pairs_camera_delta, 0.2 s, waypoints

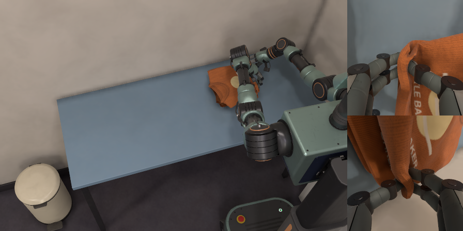R 365 -249 1987, -66 32 68, -74 -15 -65, 1, tips 0 -7 142, 12 11 145, -12 11 145. L 399 -148 1922, 45 54 71, -87 45 20, 2, tips 0 9 142, 12 -10 145, -12 -10 145. Base. Camera 1616, 1 -55 -84

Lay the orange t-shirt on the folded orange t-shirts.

R: position x=+0 y=+1 z=+0 rotation rx=-0.1 ry=+0.0 rz=-0.1 grip=-1 thumb thumb_x=+0 thumb_y=+15 thumb_z=-8 index index_x=+0 index_y=-15 index_z=-6 middle middle_x=+0 middle_y=-16 middle_z=-7 | L: position x=+0 y=+0 z=+0 grip=-2 thumb thumb_x=+0 thumb_y=-16 thumb_z=-8 index index_x=+0 index_y=+15 index_z=-7 middle middle_x=+0 middle_y=+15 middle_z=-7 | base forward=+0 left=+0 turn_left=+0.0
